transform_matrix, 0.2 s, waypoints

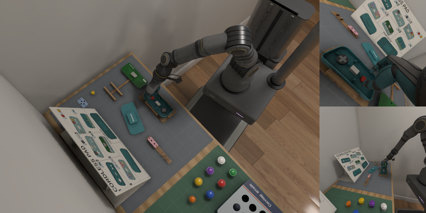R 366 -263 51, 0 0 -100, 98 -19 0, 15, tips 13 19 104, 13 57 105, 6 37 55. Base. Camera 802 76 1275, -31 -21 -93, -61 79 3
matrix: 0.191 0.982 0.000 0.366 0.982 -0.191 -0.002 -0.263 -0.002 0.000 -1.000 0.051; gripper: 0.015; thumb: 0.013 0.019 0.104; index: 0.013 0.057 0.105; middle: 0.006 0.037 0.055
base: 0.000 0.000 0.000

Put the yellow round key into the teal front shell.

matrix: 0.191 0.982 -0.001 0.365 0.982 -0.191 -0.002 -0.263 -0.002 0.000 -1.000 0.072; gripper: 0.016; index: 0.012 0.059 0.105; middle: 0.005 0.036 0.061
